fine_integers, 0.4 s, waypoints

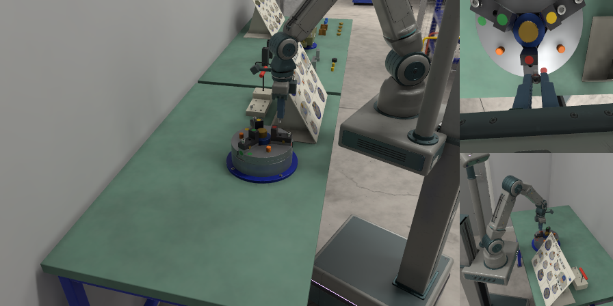R 315 353 1036, 0 0 -100, 46 -89 0, 12. Base. Camera -357 1366 1679, 56 -62 -55, -76 -65 -4
31459,35281,103593,30534,7361,21,1189,0,0,0

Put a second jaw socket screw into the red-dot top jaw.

30505,36204,100403,30732,6552,24,0,-5,2,-4
